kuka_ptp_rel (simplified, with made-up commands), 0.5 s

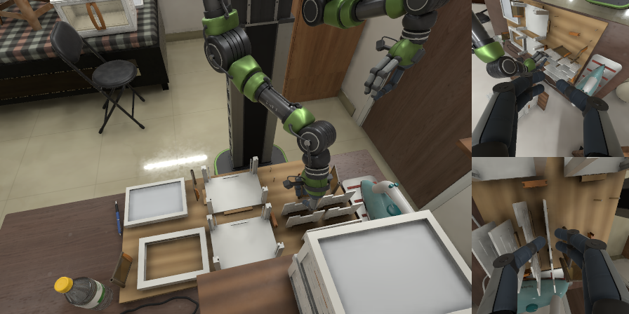R joints -30 11 71 -20 -54 -142, 508 -1 135, -12 0 -99, -99 0 12, 14, tips 0 -16 145, 12 15 147, -12 15 147. L joints 17 -21 142 0 -108 -92, 355 213 378, 33 -57 -75, -8 78 -62, 17, tips 0 18 145, 12 -16 147, -12 -16 147. Torso joints 831. Base. Camera 830 -273 842, -59 11 -80, 20 98 -1

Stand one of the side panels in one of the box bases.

R: PTP_REL {A1 -0.01, A2 1.50, A3 -7.09, A4 -1.56, A5 5.22, A6 2.50}
R: GRIP(14.3)
L: GRIP(17.2)
